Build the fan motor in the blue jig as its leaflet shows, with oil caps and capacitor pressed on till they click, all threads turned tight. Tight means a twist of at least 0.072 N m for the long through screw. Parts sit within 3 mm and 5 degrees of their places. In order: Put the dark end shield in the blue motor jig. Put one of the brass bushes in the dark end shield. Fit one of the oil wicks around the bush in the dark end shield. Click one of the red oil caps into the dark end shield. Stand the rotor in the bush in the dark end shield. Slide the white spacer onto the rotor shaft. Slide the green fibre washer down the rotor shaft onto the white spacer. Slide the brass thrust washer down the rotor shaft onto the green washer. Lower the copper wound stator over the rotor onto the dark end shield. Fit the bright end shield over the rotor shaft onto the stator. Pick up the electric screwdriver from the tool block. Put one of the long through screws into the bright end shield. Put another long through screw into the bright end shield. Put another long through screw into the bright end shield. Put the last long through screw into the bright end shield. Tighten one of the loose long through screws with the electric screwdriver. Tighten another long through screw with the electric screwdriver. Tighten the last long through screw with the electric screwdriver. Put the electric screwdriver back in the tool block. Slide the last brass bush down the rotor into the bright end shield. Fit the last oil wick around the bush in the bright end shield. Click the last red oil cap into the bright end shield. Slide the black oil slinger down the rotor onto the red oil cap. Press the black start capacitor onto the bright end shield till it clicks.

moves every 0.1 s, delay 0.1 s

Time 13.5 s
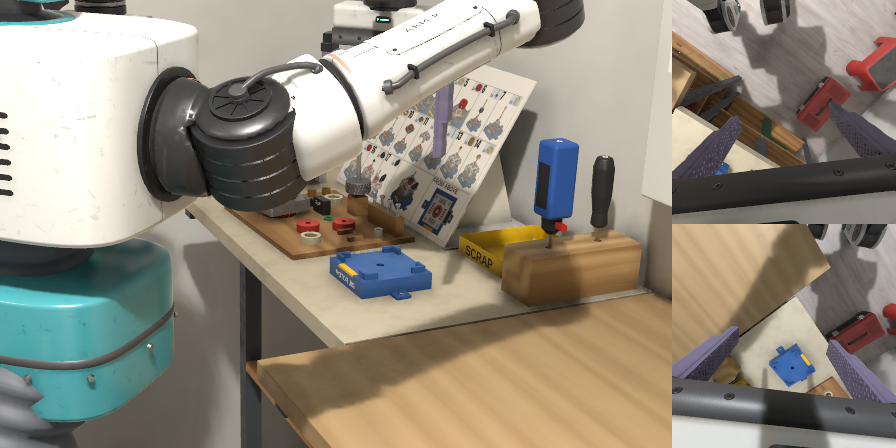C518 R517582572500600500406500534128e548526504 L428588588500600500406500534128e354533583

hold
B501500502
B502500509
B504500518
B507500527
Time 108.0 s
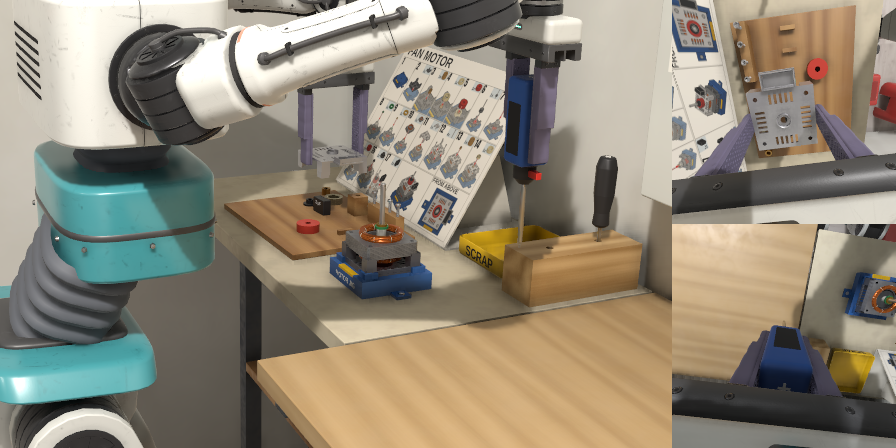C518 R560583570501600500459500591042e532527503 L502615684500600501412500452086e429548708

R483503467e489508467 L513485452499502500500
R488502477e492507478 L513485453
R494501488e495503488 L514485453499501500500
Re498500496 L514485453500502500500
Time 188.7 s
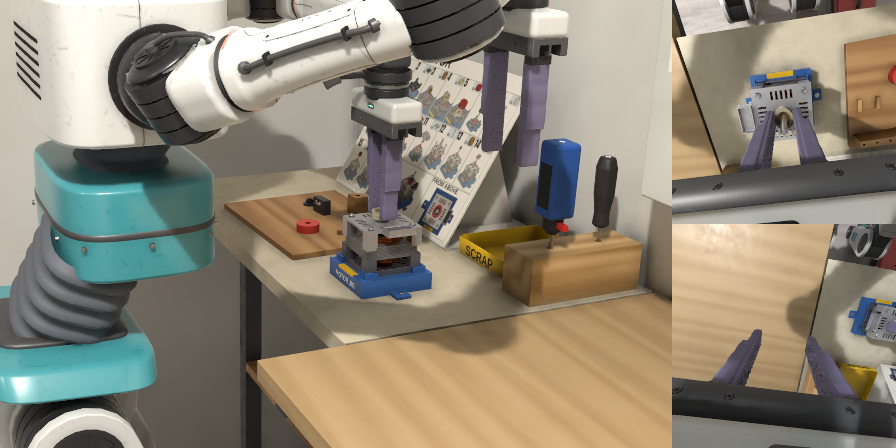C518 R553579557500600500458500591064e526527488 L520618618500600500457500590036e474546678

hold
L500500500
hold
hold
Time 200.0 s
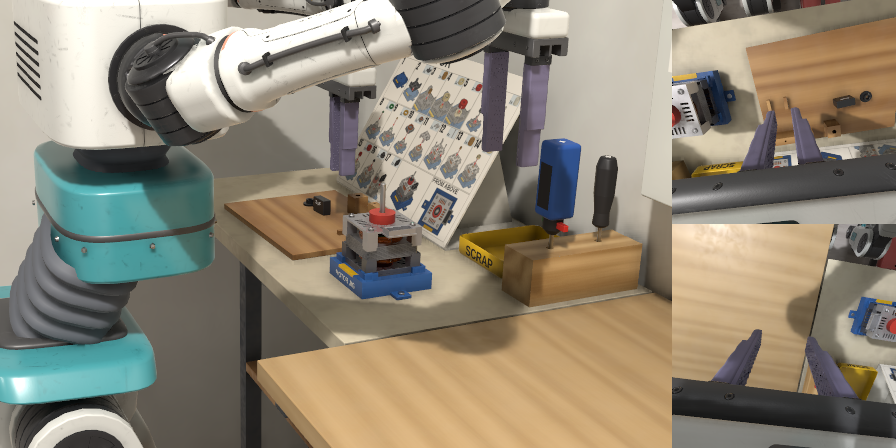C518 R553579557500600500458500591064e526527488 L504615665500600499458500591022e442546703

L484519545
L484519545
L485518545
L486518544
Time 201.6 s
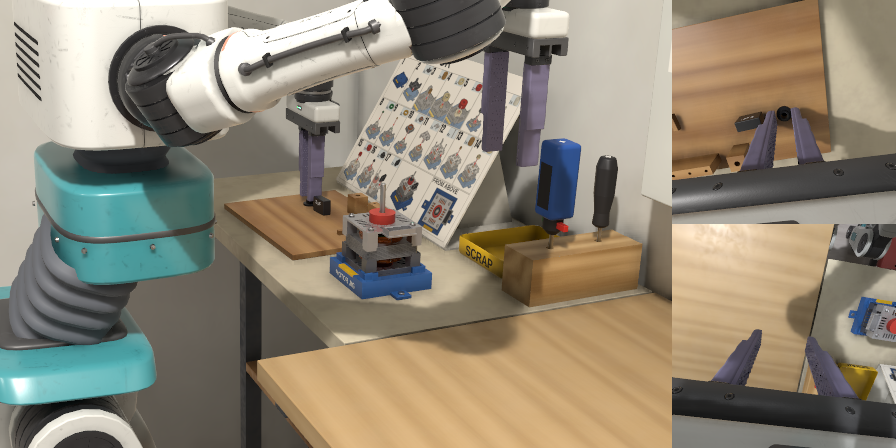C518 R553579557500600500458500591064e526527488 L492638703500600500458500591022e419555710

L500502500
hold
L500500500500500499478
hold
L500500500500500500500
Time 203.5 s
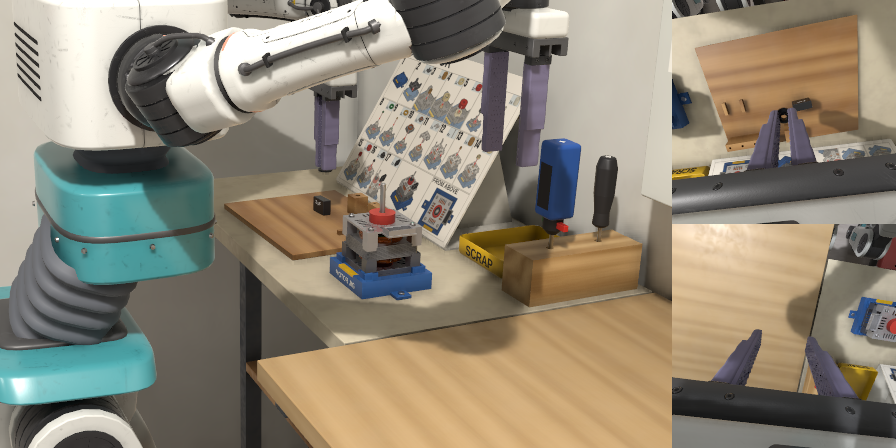C518 R553579557500600500458500591064e526527488 L499617680500600501458500591013e428550708

L517485451
L516485451
L516485452
L517484451
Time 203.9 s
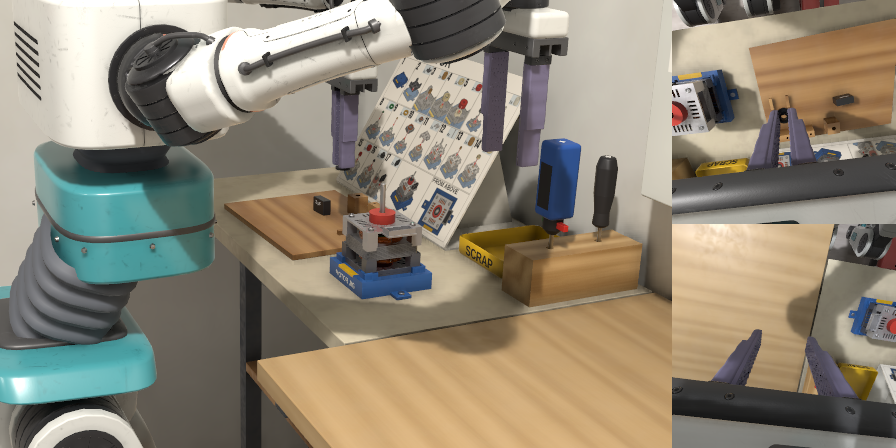C518 R553579557500600500458500591064e526527488 L506611661500600501457499591013e443545703

L517485451e535486476
L516485451
L516484452
L516484452
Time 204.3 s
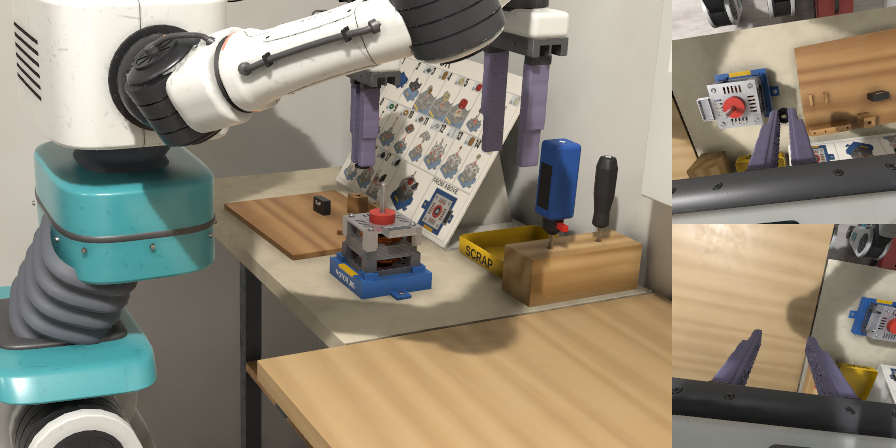C518 R553579557500600500458500591064e526527488 L513603636500600500457499591013e459539692

L515487455
L512497466
L508506480
L503507492
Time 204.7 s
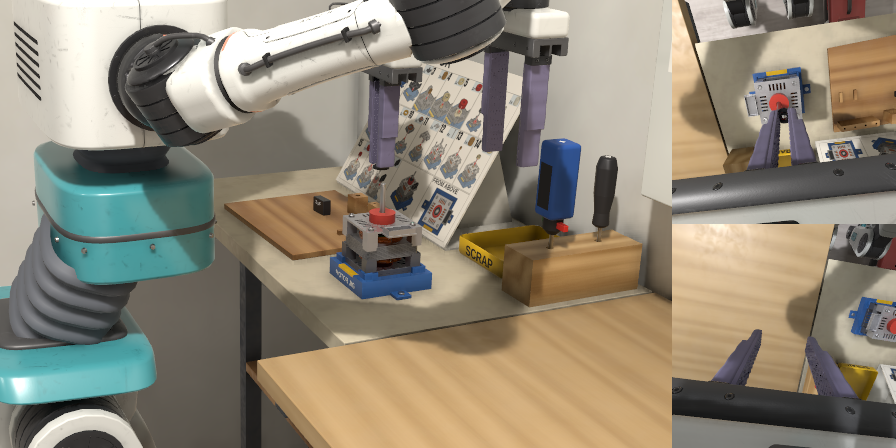C518 R553579556500600500458500591064e526527488 L519600619500600501458499591013e471536678

hold
L500501500
hold
hold
hold
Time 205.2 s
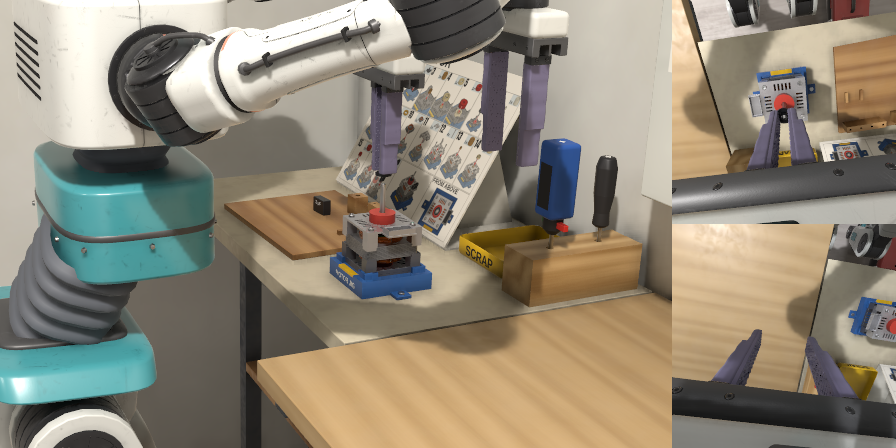C518 R553579557500600500458500591064e526527488 L520601618500600500457500591013e473537677

L500505501
L500510501
L500512500
L500513500
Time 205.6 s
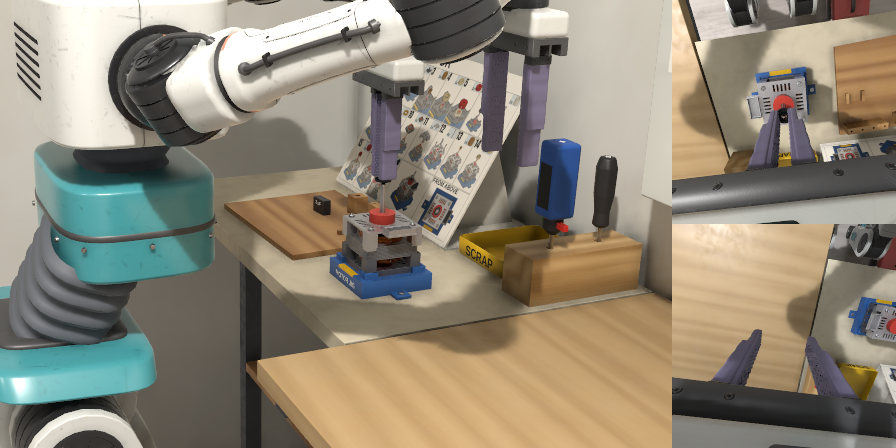C518 R553579557500600500458500591064e526527488 L520603619500600500458500591013e473538677

L500519500
L500524500
L501521500
L500514500
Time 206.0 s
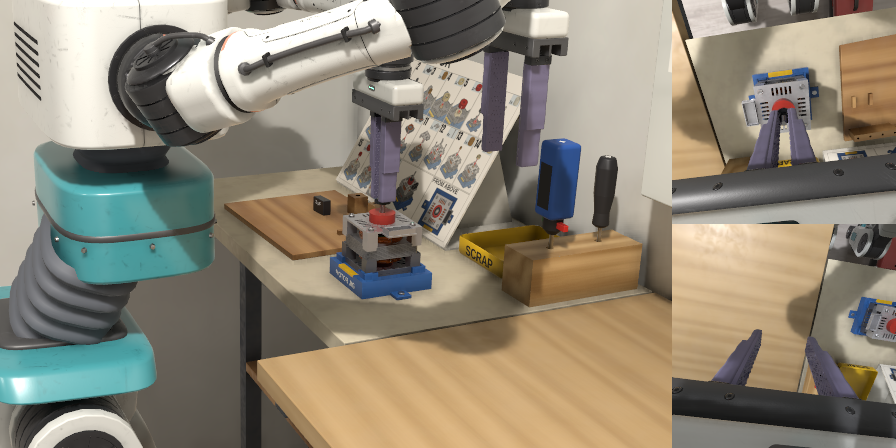C518 R553579557500600500458500591064e526527488 L520612618500600500458500591013e473542678

L500507500
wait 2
L500501500500500500510
L500501500500500500509
hold
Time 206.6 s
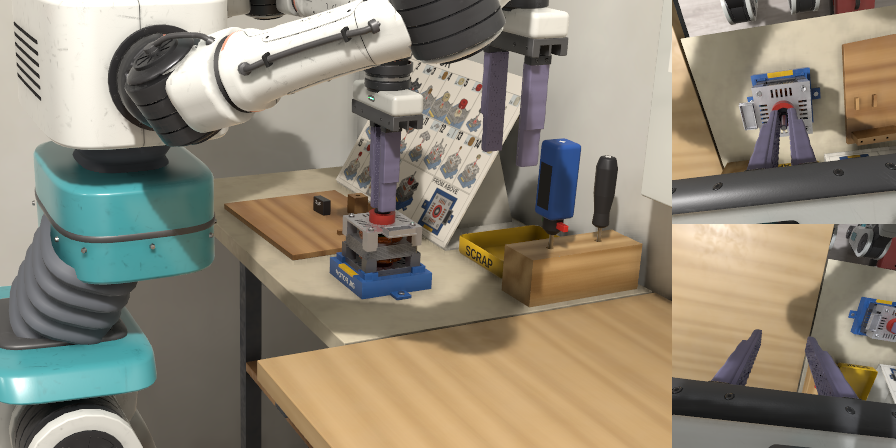C518 R553579557500600500458500591064e526527488 L520615618500600500458500591013e474544678

hold
hold
hold
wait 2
L500489500
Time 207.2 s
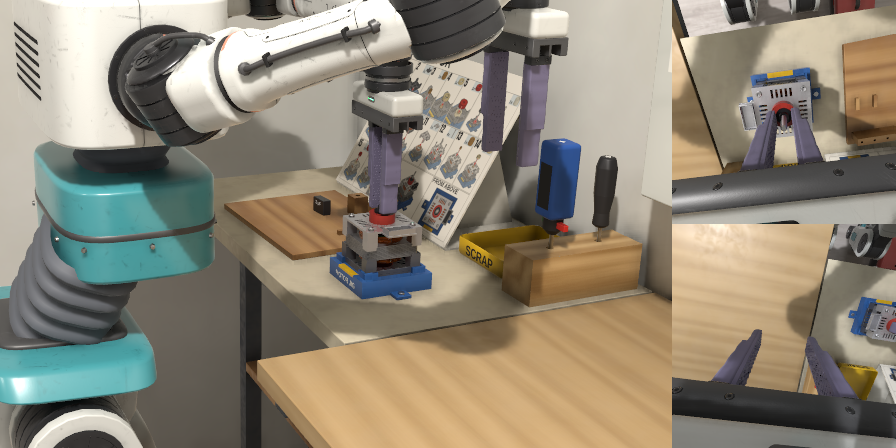C518 R553579557500600500458500591064e526527488 L520615618500600500458500591022e474544678

L500477500
L500464500e497479498
L499457502
L498464509500496500500
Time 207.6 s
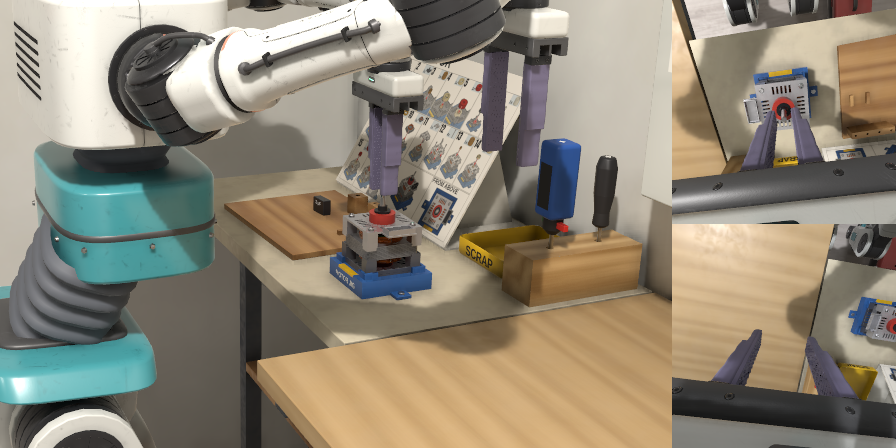C518 R553579557500600500458500591064e526527488 L520609618500600500458500591022e473539677

L495479516500492501500
L493495520500488501500
L493506521500485500500
L493511524500483500500
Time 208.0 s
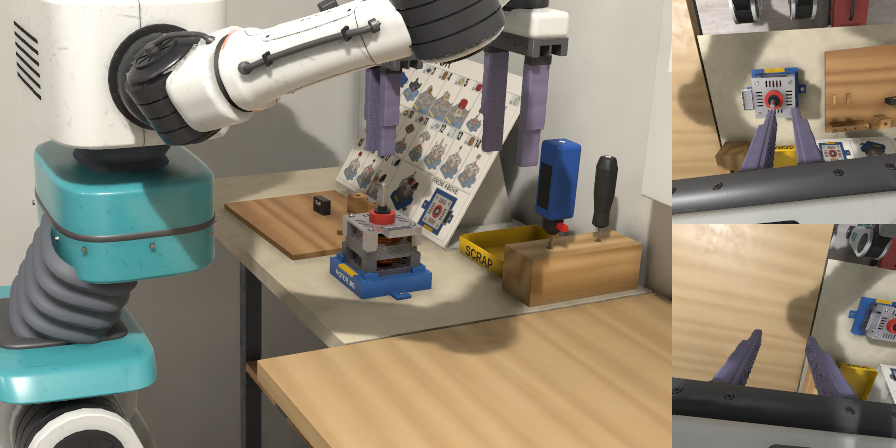C518 R553579557500600500458500591064e526527488 L518596624500600500448500585022e469534681

L492513527500482500500
L491514528500482500500
L491514528500483500500
L491514528500483501500
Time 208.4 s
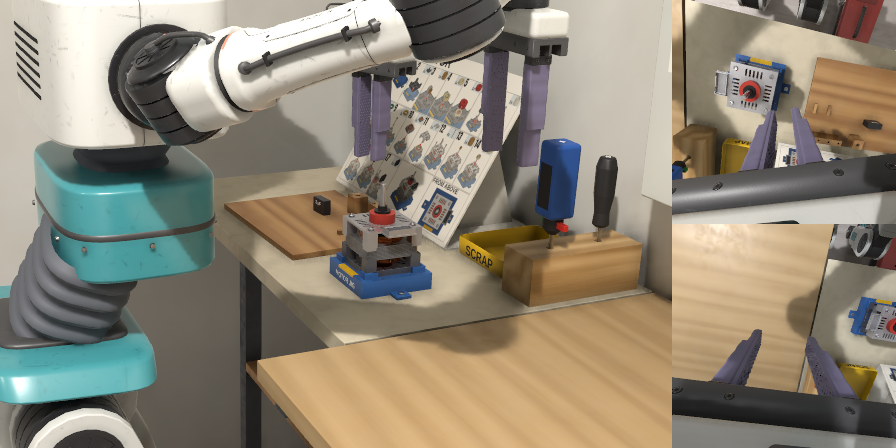C518 R553579557500600500458500591064e526527488 L514601636500600500427501568022e461537689

L491514527500483501500e482504514
L491514528501482500500
L491513528501482500500
L492513527500483500500
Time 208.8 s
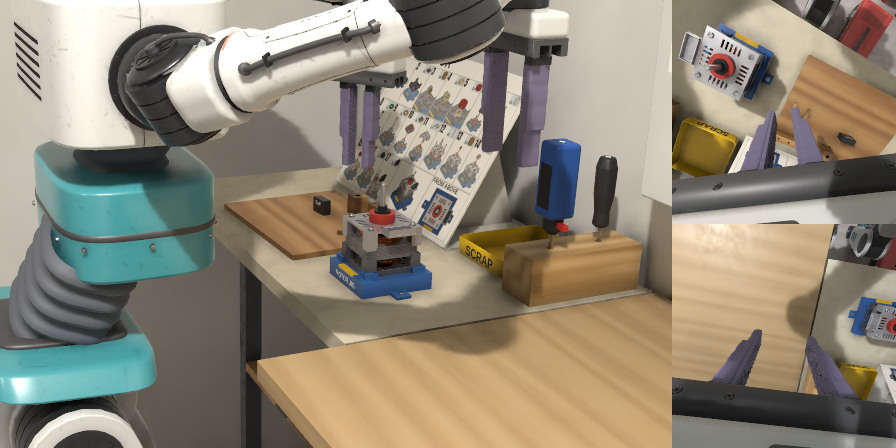C518 R553579556500600500458500591064e526527488 L511608648500600500411500546022e453540696

L492513527500483500500
L491514528500483500500
L491514528500483500500
L491513528500482500500
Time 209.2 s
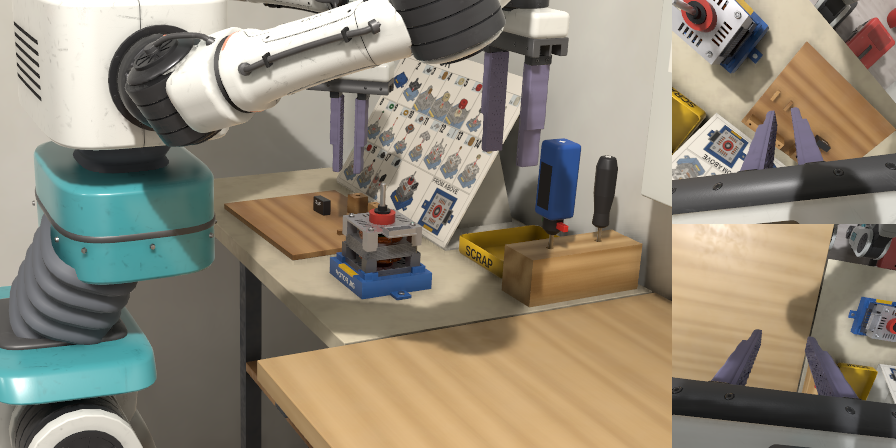C518 R553579557500600500458500591064e526527488 L507613660500600500402500521022e444543702

L491513528500482500500
L491514528501483500500
L491514528501483500500e482502506
L491513528500483500500
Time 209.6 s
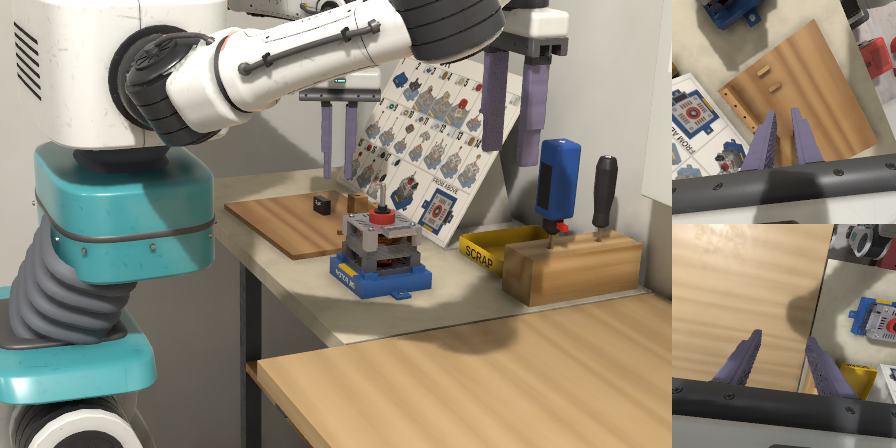C518 R553579557500600500458500591064e526527488 L503620673500600500400500494022e435547706

L492513528500483500500
L492514527500483500500
L492513525500484500500
L493509520500487500500
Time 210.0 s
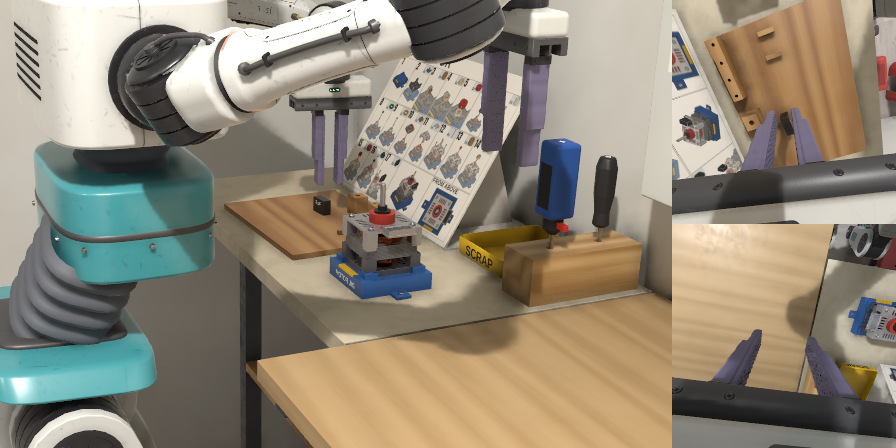C518 R553579557500600500458500591064e526527488 L499626685500600500405500468022e428549708

L495506514501491500500
L498504507501495500500
hold
hold
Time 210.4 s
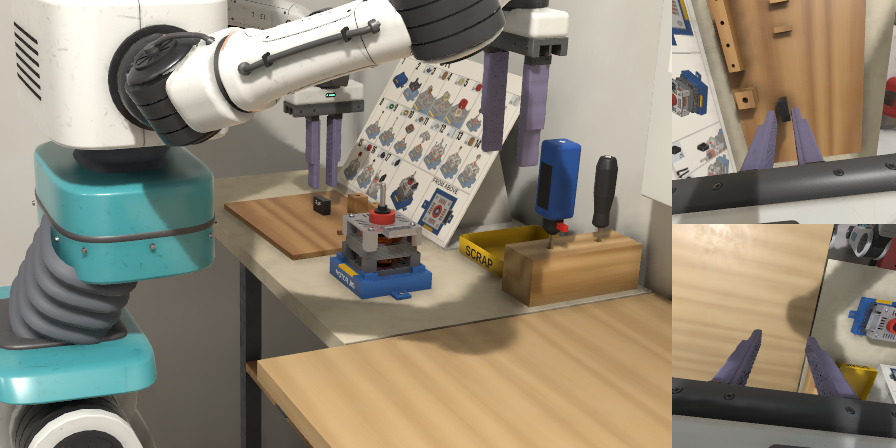C518 R553579557500600500458500591064e526527488 L497629692500600500411500454022e425550709

hold
L500504500500498500500
L500508500500496500500
L500514500500496500500
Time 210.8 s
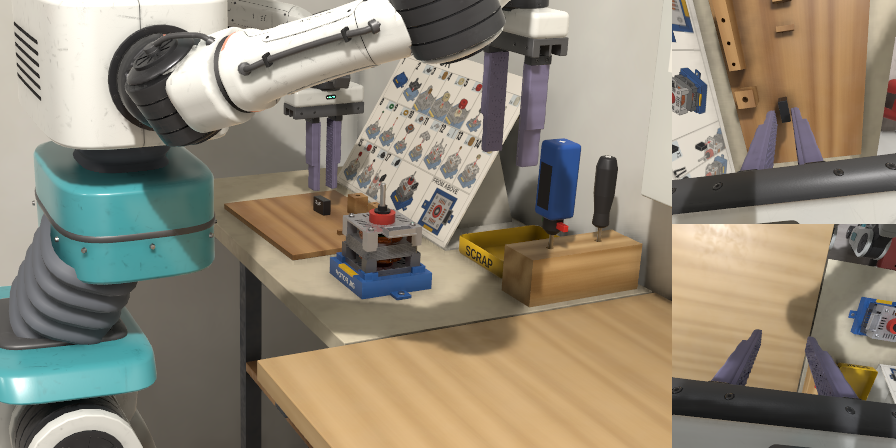C518 R553579557500600500458500591064e526527488 L497630692500600500412500452022e425551709

L500517500500497500500
L500515500
L500510500
L500505500
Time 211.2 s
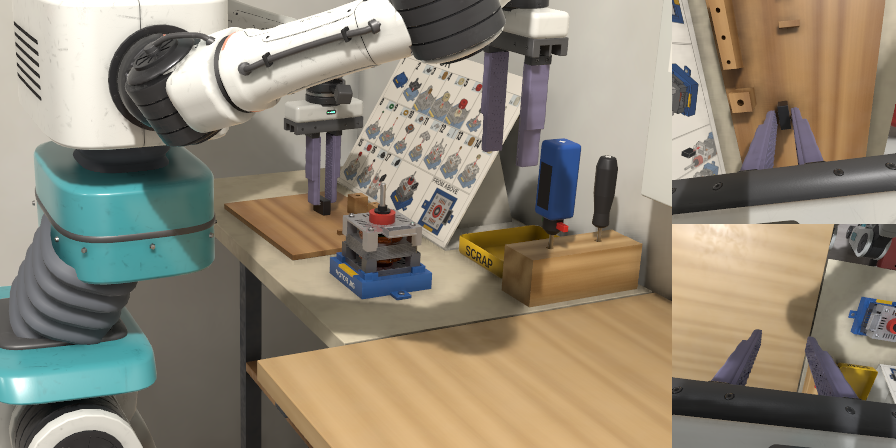C518 R553579557500600500458500591064e526527488 L497636692500600500414500449022e426553709

hold
hold
L500500500500500500478
hold
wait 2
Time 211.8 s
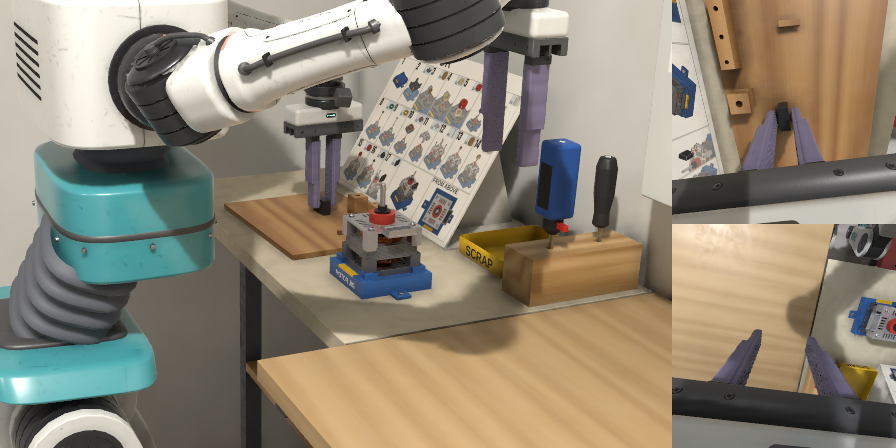C518 R553579557500600500458500591064e526527488 L497637692500600500414500449016e426553709

hold
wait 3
L500489499
L501477496
L504466488
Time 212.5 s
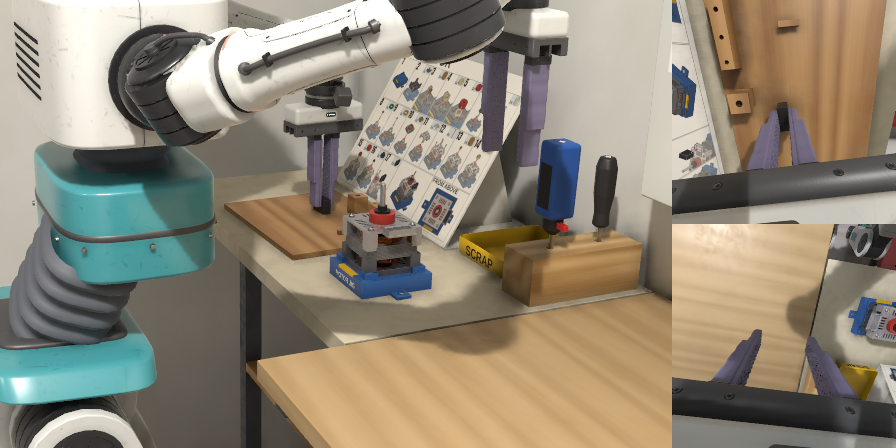C518 R553579557500600500458500591064e526527488 L497636692500600500414500449014e426553709

L507461479e510483497
L509468476500505500500
L508480477500511501500
L505490483500515501500
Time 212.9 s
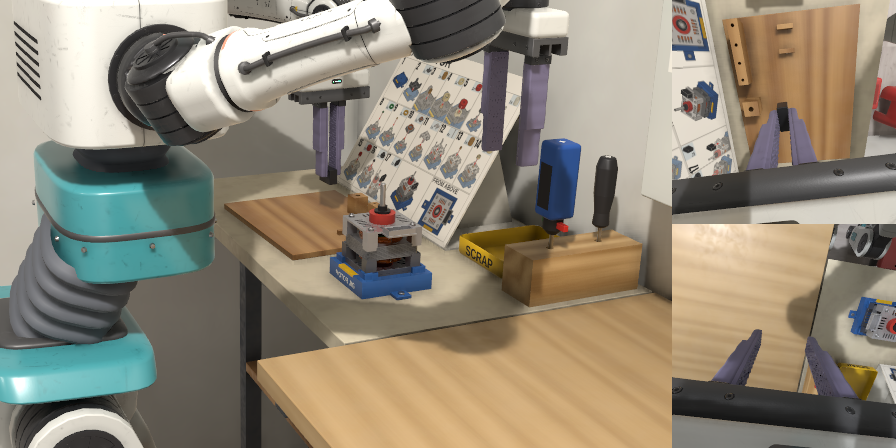C518 R553579557500600500458500591064e526527488 L499622685501600500413501450014e429547708

L504495488499517500500
L505495483499518500500
L508492476500518500500
L510490471500518500500
